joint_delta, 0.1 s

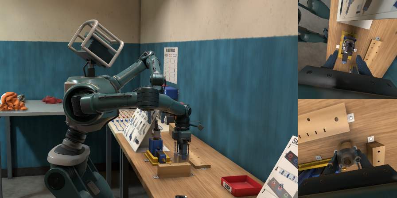R joints 101 26 -112 93 -81 73 -134, 476 -96 65, 0 0 -100, 31 -95 0, 57. L joints 128 21 -112 115 121 -72 8, 347 45 192, -1 2 -100, 95 30 0, 56. Torso joints 356. Base. Camera 433 -1677 548, -7 99 -14, 100 7 2

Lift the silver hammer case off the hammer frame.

R488498495496491490500520 L496497500497497506504500 B500500500
